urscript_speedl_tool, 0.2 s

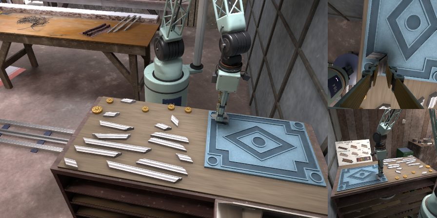R 260 711 825, 0 100 0, -19 0 -98, 24. Base. Camera 786, 1 64 77, 100 -1 0

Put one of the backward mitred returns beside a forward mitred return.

speedl(in_tool([0.000, 0.000, 0.014, 0.00, 0.00, 0.00]), a=5)
rq_move(233)
set_base([0.000, 0.000, 0.00])
